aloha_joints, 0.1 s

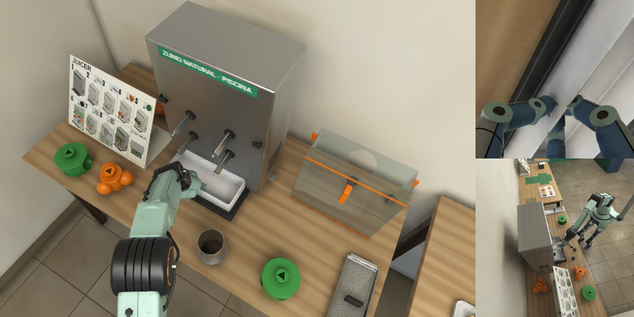R joints -8 44 75 -22 34 49, 662 43 68, 34 -15 -93, 84 -39 37, 0, tips 0 -8 144, 5 5 146, -5 5 146. Torso joints 198. Base. Camera 156 -135 1095, 53 4 -84, 10 -99 2
[-0.133, 0.769, 1.301, -0.392, 0.593, 0.852, 0.00, 0.000, -0.008, 0.144, 0.005, 0.005, 0.146, -0.005, 0.005, 0.146, 0.198, 0.000, 0.000, 0.000]

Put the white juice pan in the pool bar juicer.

[-0.127, 0.760, 1.317, -0.401, 0.577, 0.867, 0.23, 0.000, 0.015, 0.129, -0.025, -0.014, 0.117, 0.025, -0.014, 0.117, 0.198, 0.000, 0.000, 0.000]
